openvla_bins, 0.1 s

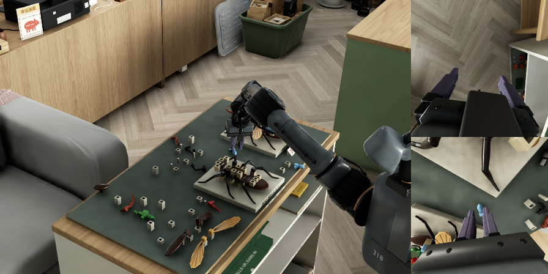R 116 31 2213, -8 69 72, -99 5 -16, 19. L 168 689 1539, -2 84 54, -55 -46 70, 94. Base. Camera 2110, 2 -84 -54

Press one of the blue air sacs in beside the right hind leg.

127 132 132 127 129 128 53 128 128 128 128 128 128 255 128 128 128
